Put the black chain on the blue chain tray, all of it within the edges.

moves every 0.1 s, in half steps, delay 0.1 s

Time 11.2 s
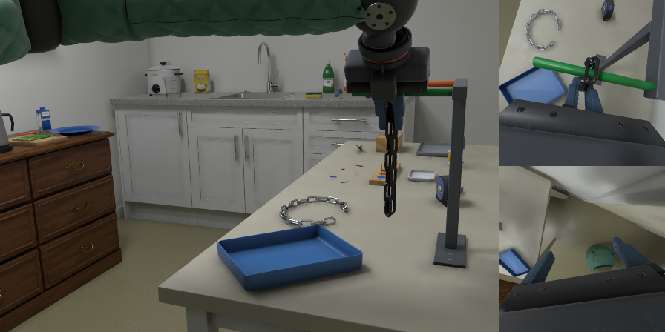C513 R589498322500600500520500402110e539458205 L553529442523582553592500460012e415481436

L486460483
L481452488e504486496
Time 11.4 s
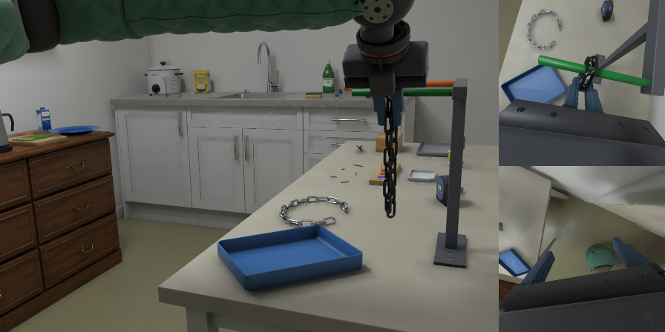C513 R589498322500600500520500402110e539458205 L552527440523582553592499460012e414480436

L476444495e497486497
L470438501e492490500
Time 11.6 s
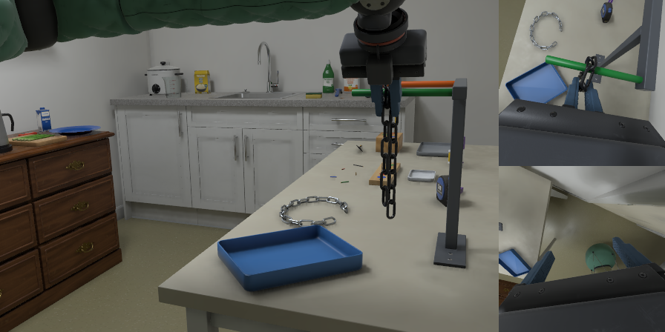C513 R589498321500600500520500402110e539458205 L550523439523582553592500460012e413480436

L461442512e483498502
L454448521
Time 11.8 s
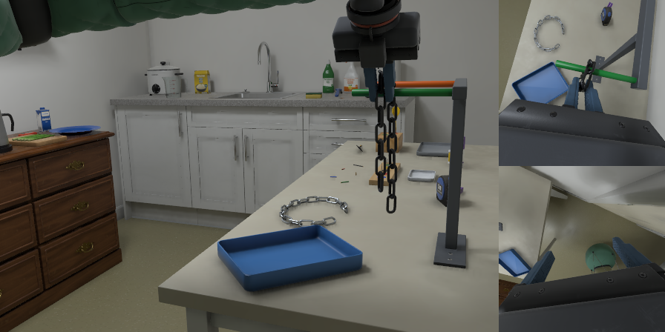C513 R589498322500600500520500402110e539458205 L547515440523582552592499460012e408479437

L448462530
L447478534
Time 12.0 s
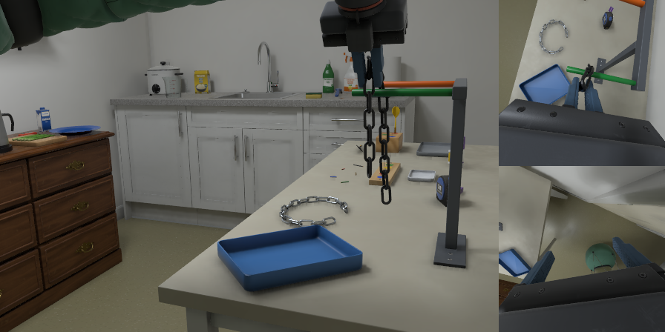C513 R589498321500600500520500402110e539458205 L543512442523582552592499460012e406479437

L444496534
L444510528
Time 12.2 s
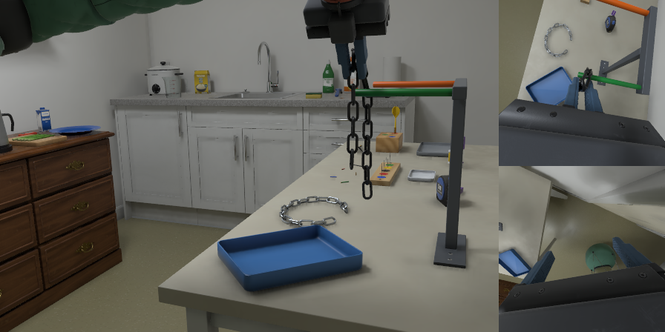C513 R589498321500600500520500402110e539458205 L538509446523582552592499460012e401482439

L447518520
L456520514
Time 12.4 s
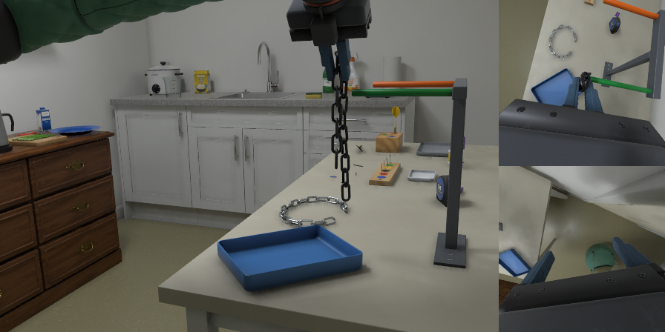C513 R589498322500600500520500402110e539458205 L532511449523582552592499460012e395487440

L466520505
L473518501
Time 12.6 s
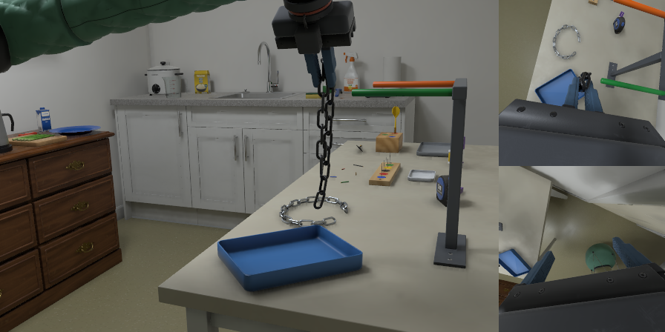C513 R589498322500600500520500402110e539458205 L526514451523582553592499460012e389492441

L483512497
L492506497
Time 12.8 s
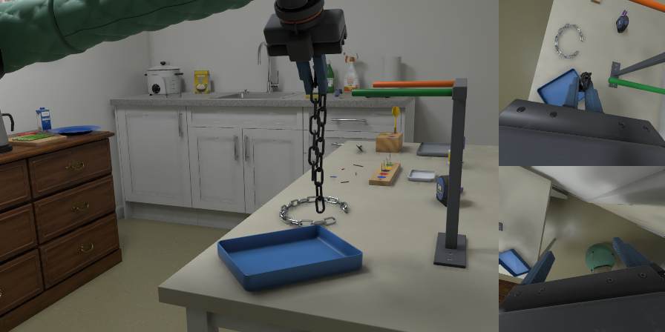C513 R589498322500600500520500402110e539458205 L524516451523582553592500460012e388493441

hold
L497496497
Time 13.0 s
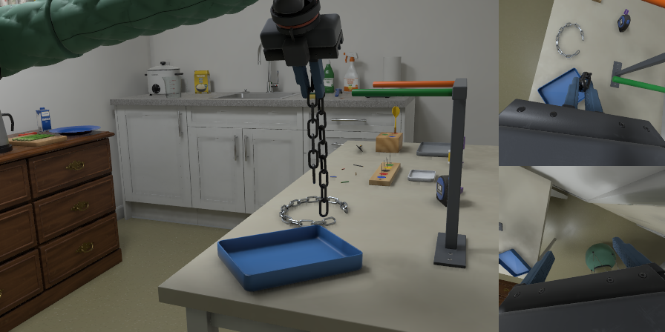C513 R589498322500600500520500402110e539458205 L524517451523582553592500460012e387494441

hold
L497494497
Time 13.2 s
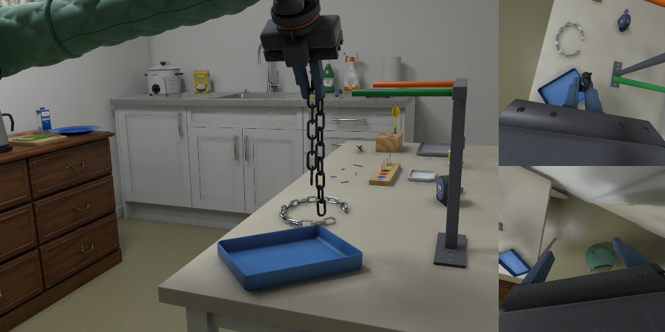C513 R589498322500600500520500402110e539458205 L523517451523582553592500461012e387494441

hold
hold
